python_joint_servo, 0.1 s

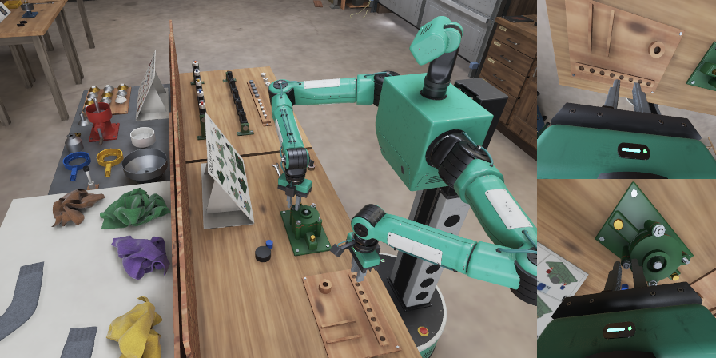R joints 83 23 -97 109 80 -82 -144, 488 -21 102, 0 0 -100, -77 63 0, 20. L joints 112 78 -122 132 -94 79 -123, 403 357 157, -1 0 -100, 5 -100 0, 24. Torso joints 692. Base. Camera 818 1016 1083, -17 -76 -62, -98 22 1
right.servo_j([1.443, 0.400, -1.696, 1.894, 1.399, -1.440, -2.512])
right.gripper.move(0.020)
left.servo_j([1.947, 1.355, -2.130, 2.308, -1.638, 1.377, -2.153])
left.gripper.move(0.024)
torso.move(0.692)
base.move(0.000, 0.000, 0.000)

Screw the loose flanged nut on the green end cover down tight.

right.servo_j([1.443, 0.400, -1.695, 1.895, 1.400, -1.440, -2.511])
right.gripper.move(0.000)
